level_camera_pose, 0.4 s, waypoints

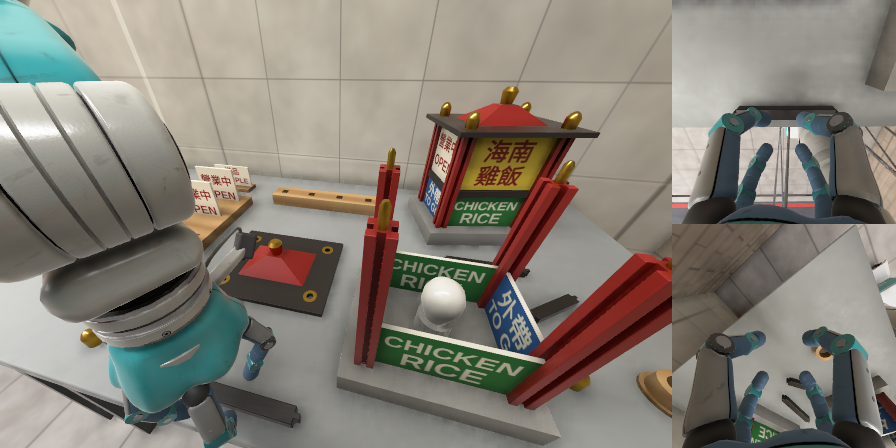R 483 176 105, 0 100 1, -100 0 7, 55, tips 0 -34 123, 34 0 123, 0 34 123, -34 0 123. L -111 251 86, 0 100 -2, 85 1 53, 40, tips 0 27 123, 27 0 123, 0 -27 123, -27 0 123. Base. Head 15 35. Camera 307, 0 57 82, 100 0 0
R621544276500600501400500507055t500500500i500500500m500500500r500500500 L472563272500600498585501553040t500500500i500500500m500500500r500500500 B500500500 E500500

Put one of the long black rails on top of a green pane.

Rr501500500 L473573273500600498585501553040
